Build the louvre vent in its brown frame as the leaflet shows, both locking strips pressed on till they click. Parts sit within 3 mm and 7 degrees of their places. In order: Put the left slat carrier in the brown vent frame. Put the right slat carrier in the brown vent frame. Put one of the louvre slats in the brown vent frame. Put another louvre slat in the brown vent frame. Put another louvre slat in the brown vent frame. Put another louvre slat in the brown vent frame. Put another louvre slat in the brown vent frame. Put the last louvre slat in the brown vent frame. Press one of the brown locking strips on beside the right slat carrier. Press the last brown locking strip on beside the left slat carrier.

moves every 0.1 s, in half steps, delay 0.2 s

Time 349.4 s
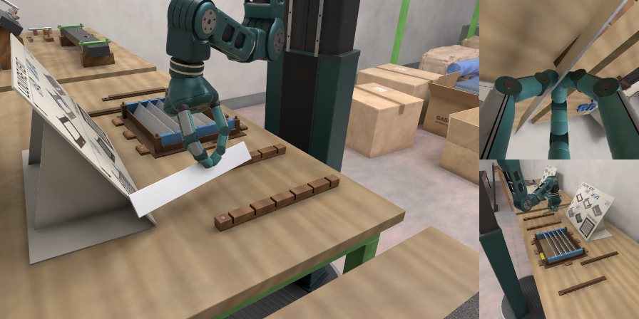C528 R489573399529583452561446442000t500490652i506503650m495503651e514534469

R469498617510526508500t501529480m524480477
R457498612512532509500t502529480m524480477
R447498608512538507500t502529480m524480477
R441500605512544507500t502529480m524480477
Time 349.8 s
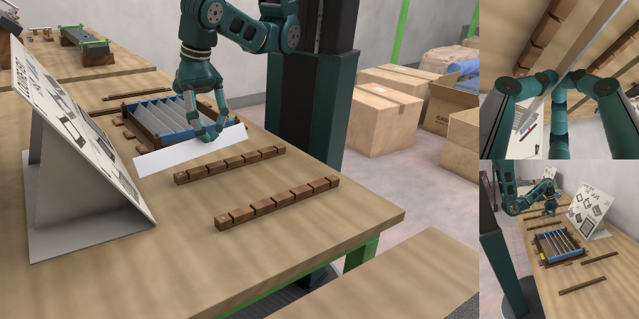C528 R485573424518587454554452430000t500490652i506503650m495503651e525534484

R441500605510550504500t502529480m524480477
R445500608508558502500t502529480m524480477
R457500606504564502500t502529480m524479477
R473502601498568500500t502529480m523479477
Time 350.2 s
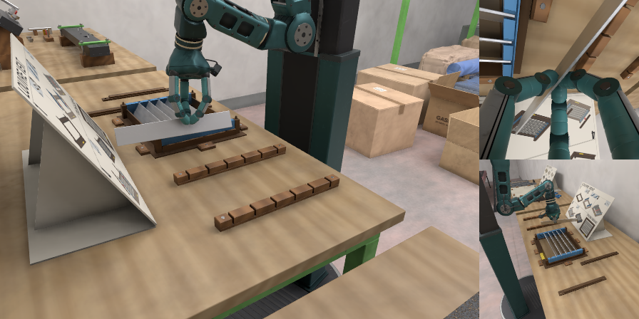C528 R473573446500590457529459414000t500490652i506503650m495503651e533533485

R492502594494568502500t502529480m523479477
R508502590492566502500t502529480m523479478
R524504587488566503500t502529480m523479478
R536504582488566505500t502529480m523479478
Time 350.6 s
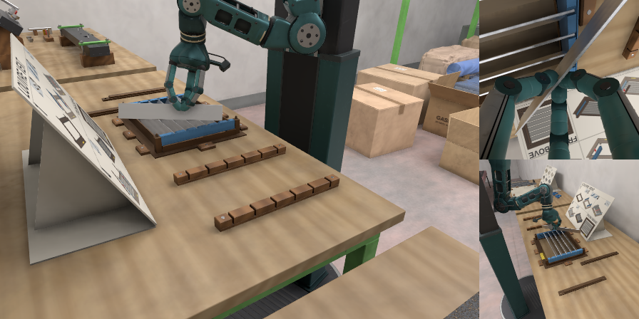C528 R468573464482589459492457410000t500490652i506503650m495503651e540532479

R553502568490564506500t502529480m523479478
R568502549492558506500t502529480m523479478
R572500537494554506500t502529480m522478478
R562498539496548506500t502529480m522478478
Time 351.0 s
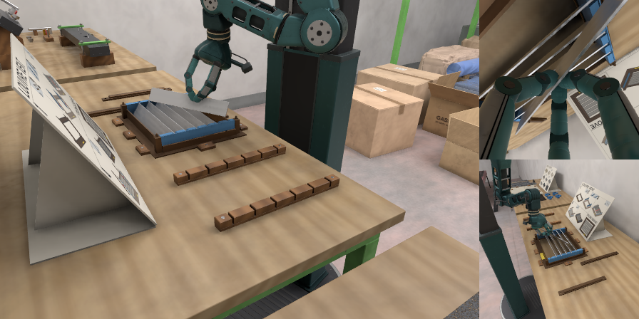C528 R476573483459584465451447431000t500490652i506503650m495503651e548528463

R550494546496542504500t502529480m522478478
R532498543498530502500t502529480m522478478
R515502533500518502500t502529480m522478479
R497512516500510502500t502529480m522478479
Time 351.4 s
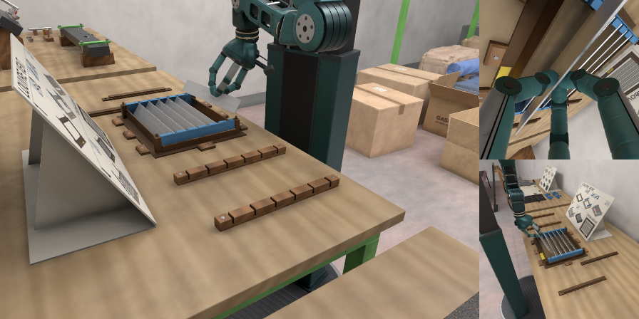C528 R488572492446581478433443452000t500490652i506503650m495503651e542523441

R488520501502504500500t502529480m521478479
R490518494t502529480m521478479
R496508494t502529480m521478479
Rt502529479m521478479
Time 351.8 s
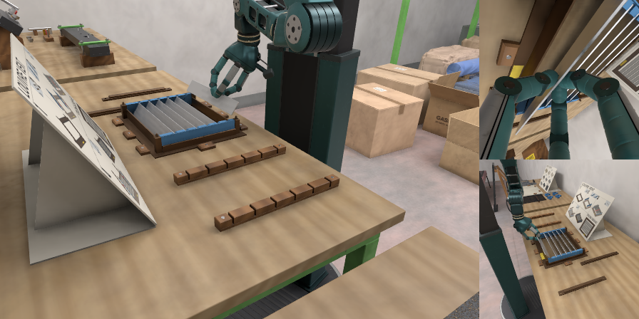C528 R487575495444581481431442456000t500490652i506503650m495503651e537524439

Rt502529479m521478479
Rt503529479i473484475m520478479
R498502500502502500500t503529480m520478480
R496504500t503529480i473484475m520478480
